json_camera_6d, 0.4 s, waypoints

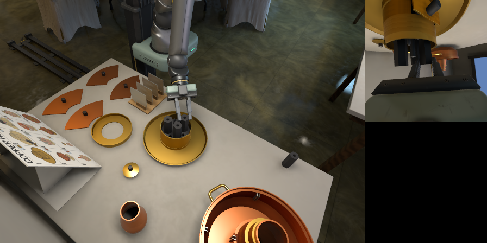R 7 -16 806, 12 99 -11, 98 -11 16, 29. Base. Camera 1456, 6 -61 -79
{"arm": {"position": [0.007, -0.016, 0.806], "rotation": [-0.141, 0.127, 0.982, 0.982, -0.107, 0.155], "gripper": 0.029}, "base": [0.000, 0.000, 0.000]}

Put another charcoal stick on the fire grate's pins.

{"arm": {"position": [0.007, -0.015, 0.807], "rotation": [-0.149, 0.120, 0.982, 0.980, -0.112, 0.162], "gripper": 0.044}, "base": [0.000, 0.000, 0.000]}
